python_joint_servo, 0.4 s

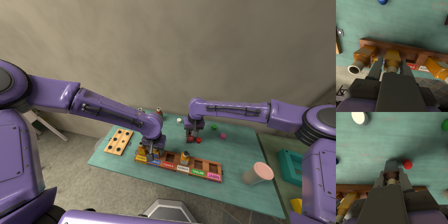R joints 110 29 62 100 -51 -83 83, 489 -90 822, 0 0 -100, 8 -100 0, 38. L joints 135 23 44 126 -47 -59 83, 371 88 830, 0 0 -100, -15 -99 0, 49. Torso joints 644. Base. Head 5 46. Camera 130 7 1361, 69 6 -72, 9 -100 0
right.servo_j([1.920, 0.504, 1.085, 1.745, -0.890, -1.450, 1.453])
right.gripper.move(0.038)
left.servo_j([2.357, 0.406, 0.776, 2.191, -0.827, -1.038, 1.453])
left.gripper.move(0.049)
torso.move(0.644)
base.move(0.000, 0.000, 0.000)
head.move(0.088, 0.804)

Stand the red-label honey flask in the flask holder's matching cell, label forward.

right.servo_j([1.933, 0.507, 1.088, 1.751, -0.875, -1.461, 1.456])
right.gripper.move(0.030)
left.servo_j([2.419, 0.454, 0.824, 2.193, -0.719, -1.139, 1.440])
head.move(0.090, 0.804)
